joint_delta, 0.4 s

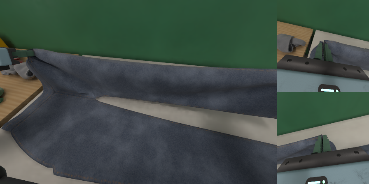R joints 148 94 -98 127 -123 50 45, 541 -444 1050, 92 0 -39, 0 -100 0, 5. L joints 146 98 -101 120 -119 41 34, 547 494 1023, 92 -1 -39, -2 -100 -1, 7. Torso joints 318. Base. Head 10 45. Camera 223 14 1221, 70 12 -71, 17 -98 0

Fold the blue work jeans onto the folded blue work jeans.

R500501500500497502500501 L500501500500496502503499 E500500
